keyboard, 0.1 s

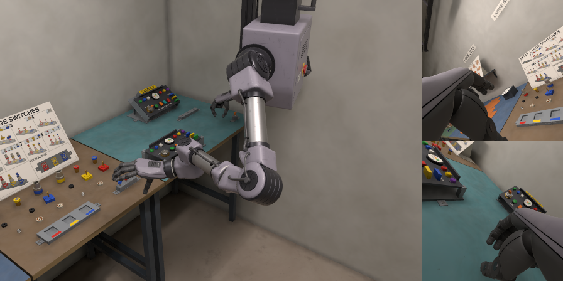R 53 902 1885, -14 99 2, -98 -14 14, 29, tips 15 24 124, 22 69 126, 5 68 125, -11 40 66, -27 38 59. L -259 754 1045, -64 77 1, 77 64 -1, 96, tips 15 12 123, 26 -105 124, 5 -106 125, -16 -106 122, -40 -102 103. Base. Camera 981, 1 49 87, 100 -1 0

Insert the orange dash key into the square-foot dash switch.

R> d10 f2 w8 e4 l1 x1
